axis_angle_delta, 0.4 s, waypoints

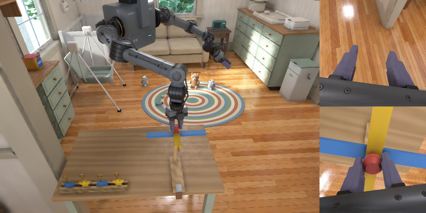R 620 -333 262, 0 0 -100, 44 90 0, 33. L 529 425 295, 71 32 -63, 41 -91 0, 52. Base. Camera 1071 -949 937, -54 60 -58, 76 65 -3

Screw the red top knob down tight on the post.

right position: 0.0 0.1 0.0; rotation: 0.00 0.00 -1.00 12.7; gripper: 4.3
left position: 0.0 0.0 0.0
base: 0.0 0.0 0.0
